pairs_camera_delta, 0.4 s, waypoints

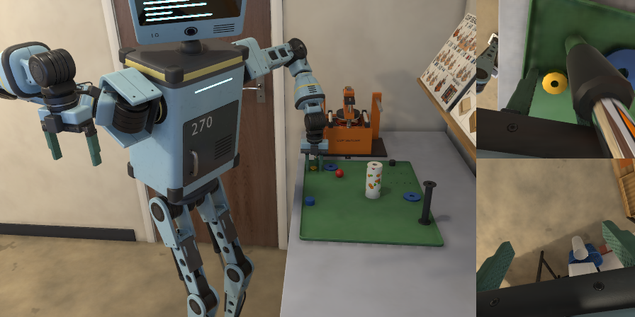R -374 -4 990, 8 90 43, 91 11 -40, 110. L 321 37 1811, 5 90 43, 98 3 -18, 43. Base. Camera 1627, -7 -90 -43

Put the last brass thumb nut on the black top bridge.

R: position x=+0 y=+0 z=+0 rotation rx=-0.1 ry=+0.0 rz=+0.0 | L: position x=-1 y=+1 z=+2 rotation rx=+0.0 ry=+0.0 rz=-0.1 grip=-26 | base forward=+0 left=+0 turn_left=+0.0
